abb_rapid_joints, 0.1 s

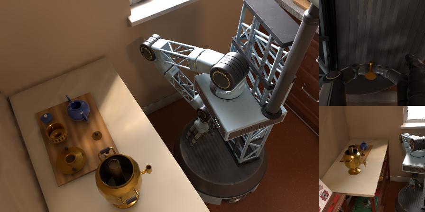R joints 62 102 -2 139 -2 -60 -66, 90 -95 337, -1 1 -100, 100 10 -1, 6, tips 0 -18 158, 30 99 175, 0 11 160, -30 97 175. Torso joints 382. Camera 646 802 2077, -17 -56 -81, -94 34 -4
MoveAbsJ [61.6,101.6,-2.5,138.7,-2.2,-59.6,-65.6], vmax, fine, tool0;
g_MoveTo 6.1;
Set_thumb [0.0,-18.5,158.4];
Set_index [30.3,98.9,174.8];
Set_middle [0.0,10.9,160.0];
Set_ring [-30.3,97.1,175.0];
Set_torso [382.3];

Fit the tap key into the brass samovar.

MoveAbsJ [61.9,100.7,-2.4,140.1,-2.1,-60.1,-66.0], vmax, fine, tool0;
g_MoveTo 0.0;
Set_thumb [0.0,-9.4,153.1];
Set_index [30.3,97.1,175.5];
Set_middle [0.0,-2.9,151.8];
Set_ring [-30.3,95.4,175.5];
